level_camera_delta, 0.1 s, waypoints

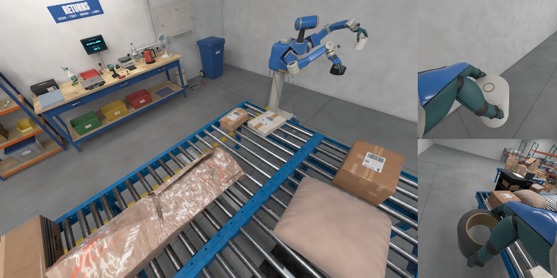R 1104 765 1587, 43 91 0, 0 0 -100, 96, tips 15 -14 121, 21 111 120, 4 107 125. L 1565 689 2064, 24 85 -48, -94 8 -32, 88, tips 14 0 125, 21 -108 123, 4 -98 126. Base. Camera 2012, -7 69 72, 99 10 0

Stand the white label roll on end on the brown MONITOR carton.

R501499499499500500498t500515503i499486504m500488501 L501499499499499500484t503462497i500515504m501512499 B559498500
